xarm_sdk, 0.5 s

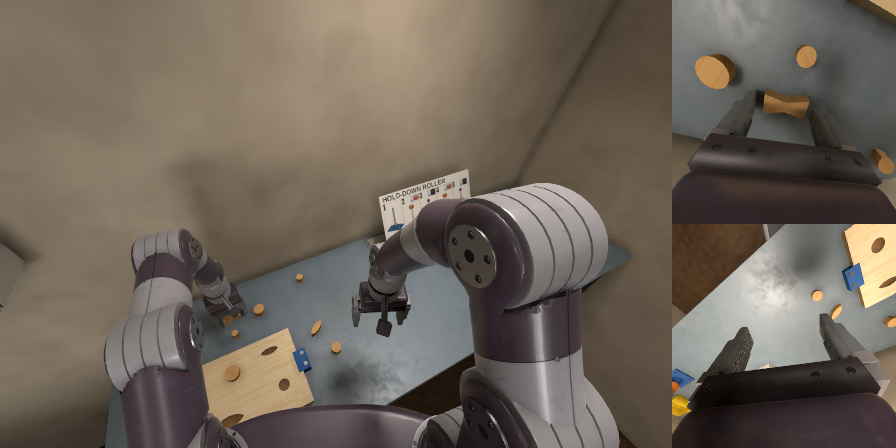R 330 -116 248, 0 0 -100, 0 100 0, 94. L 476 321 26, 0 0 -100, -53 85 0, 76. Base. Camera 25 -3 856, 72 -3 -69, -5 -100 0
right.set_servo_cartesian([330.3, -116.3, 248.1, -180.0, -0.1, -180.0])
right.set_gripper_position(850)
left.set_servo_cartesian([475.9, 320.7, 26.1, 179.9, 0.1, -147.8])
left.set_gripper_position(685)
base.move(0.0, 0.0, 0.0)

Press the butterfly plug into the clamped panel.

right.set_servo_cartesian([330.2, -116.4, 248.1, -180.0, -0.1, -180.0])
left.set_servo_cartesian([475.9, 320.5, 26.1, 180.0, 0.1, -147.8])
left.set_gripper_position(180)
base.move(-0.1, 0.0, 0.0)
